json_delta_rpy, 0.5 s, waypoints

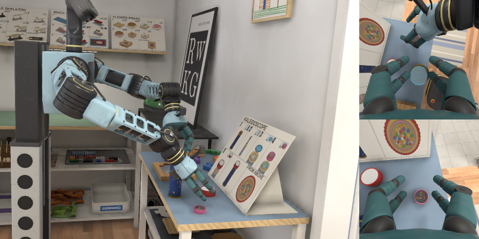R 528 -390 74, 67 1 -74, 2 -100 0, 54, tips 19 -35 131, 19 35 131, -19 35 131, -19 -35 131. L 453 -270 178, 15 -47 -87, -95 -30 0, 37, tips 19 27 131, 19 -27 131, -19 -27 131, -19 27 131. Camera 280 -1559 501, 13 98 -17, 99 -12 5

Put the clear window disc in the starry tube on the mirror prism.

{"right": {"thumb": {"thumb_x": 0.0, "thumb_y": -0.2, "thumb_z": 0.0}, "index": {"index_x": 0.0, "index_y": -0.2, "index_z": 0.7}, "middle": {"middle_x": 0.0, "middle_y": 0.6, "middle_z": 0.7}, "ring": {"ring_x": 0.0, "ring_y": 0.3, "ring_z": 0.8}}, "left": {"position": {"x": 0.2, "y": -1.2, "z": -3.8}, "rotation": {"roll": 0.0, "pitch": -0.1, "yaw": 0.0}, "grip": 0.34, "thumb": {"thumb_x": 0.0, "thumb_y": 0.1, "thumb_z": 0.8}, "index": {"index_x": 0.0, "index_y": -0.3, "index_z": 0.1}, "middle": {"middle_x": 0.0, "middle_y": 3.6, "middle_z": -0.4}, "ring": {"ring_x": 0.0, "ring_y": -4.0, "ring_z": 0.0}}}
